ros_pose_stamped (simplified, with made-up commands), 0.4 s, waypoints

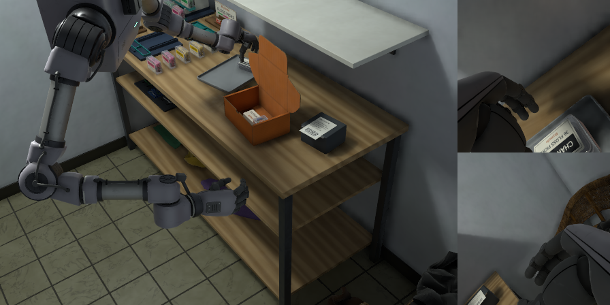R 387 -218 204, 25 93 -26, 97 -26 0, 26, tips 15 27 124, 22 67 126, 5 67 125, -13 67 122, -32 68 110. L 315 745 77, -7 21 -98, -54 -83 -14, 69, tips 15 -5 124, 24 -89 126, 5 -89 126, -15 -89 122, -37 -89 109. Base. Camera 585 -1301 1205, -15 76 -63, 99 14 -6
right_pose: {position: {x: 0.3871, y: -0.2175, z: 0.2041}, orientation: {x: -0.629, y: -0.482, z: -0.482, w: 0.373}}
right_gripper: {position: 0.0260}
right_thumb: {thumb_x: 0.0153, thumb_y: 0.0265, thumb_z: 0.1241}
right_index: {index_x: 0.0223, index_y: 0.0675, index_z: 0.1257}
right_middle: {middle_x: 0.0050, middle_y: 0.0675, middle_z: 0.1254}
right_ring: {ring_x: -0.0126, ring_y: 0.0673, ring_z: 0.1218}
right_little: {little_x: -0.0325, little_y: 0.0681, little_z: 0.1096}
left_pose: {position: {x: 0.3150, y: 0.7448, z: 0.0768}, orientation: {x: -0.955, y: 0.275, z: 0.065, w: 0.091}}
left_gripper: {position: 0.0690}
left_thumb: {thumb_x: 0.0146, thumb_y: -0.0050, thumb_z: 0.1245}
left_index: {index_x: 0.0243, index_y: -0.0890, index_z: 0.1256}
left_middle: {middle_x: 0.0050, middle_y: -0.0890, middle_z: 0.1256}
left_ring: {ring_x: -0.0146, ring_y: -0.0891, ring_z: 0.1218}
left_little: {little_x: -0.0369, little_y: -0.0893, little_z: 0.1089}
base: {forward: 0.0000, left: 0.0000, turn_left: 0.000}

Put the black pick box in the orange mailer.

right_pose: {position: {x: 0.3872, y: -0.2179, z: 0.2042}, orientation: {x: -0.629, y: -0.483, z: -0.482, w: 0.373}}
right_gripper: {position: 0.0258}
right_thumb: {thumb_x: 0.0153, thumb_y: 0.0257, thumb_z: 0.1245}
right_index: {index_x: 0.0224, index_y: 0.0671, index_z: 0.1258}
right_middle: {middle_x: 0.0050, middle_y: 0.0671, middle_z: 0.1254}
right_ring: {ring_x: -0.0129, ring_y: 0.0672, ring_z: 0.1219}
right_little: {little_x: -0.0323, little_y: 0.0682, little_z: 0.1096}
left_pose: {position: {x: 0.3136, y: 0.7456, z: 0.0278}, orientation: {x: -0.954, y: 0.279, z: 0.065, w: 0.090}}
left_gripper: {position: 0.0643}
left_thumb: {thumb_x: 0.0155, thumb_y: -0.0078, thumb_z: 0.1245}
left_index: {index_x: 0.0244, index_y: -0.0856, index_z: 0.1256}
left_middle: {middle_x: 0.0050, middle_y: -0.0852, middle_z: 0.1256}
left_ring: {ring_x: -0.0147, ring_y: -0.0854, ring_z: 0.1218}
left_little: {little_x: -0.0361, little_y: -0.0848, little_z: 0.1098}
